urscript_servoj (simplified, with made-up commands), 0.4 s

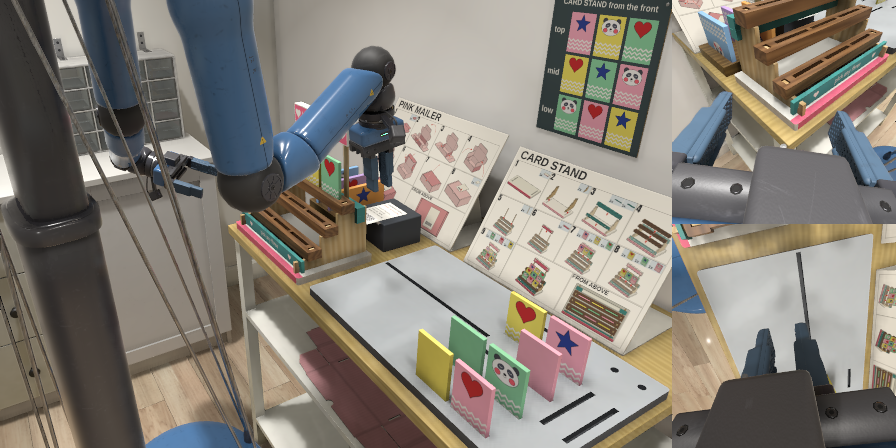R joints -12 1 117 0 -111 -72, 439 -137 246, 12 3 -99, 99 -10 11, 22. L joints 76 4 59 60 -111 -139, 304 376 119, 65 -71 -25, -76 -62 -19, 94. Torso joints 828. Base. Camera -253 -914 666, 54 72 -44, 80 -61 -1
right: servoj([-0.2137, 0.0167, 2.0442, 0.0015, -1.9403, -1.2562])
right: rq_move(195)
left: servoj([1.3293, 0.0735, 1.0251, 1.0407, -1.9434, -2.4210])
left: rq_move(0)
set_torso([0.828])
set_base([0.000, 0.000, 0.0000])

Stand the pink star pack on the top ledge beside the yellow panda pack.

right: servoj([0.0504, 0.0519, 1.9379, 0.0024, -1.9313, -1.5220])
left: servoj([1.3285, 0.0733, 1.0254, 1.0408, -1.9426, -2.4205])
set_base([0.000, 0.000, -0.0001])
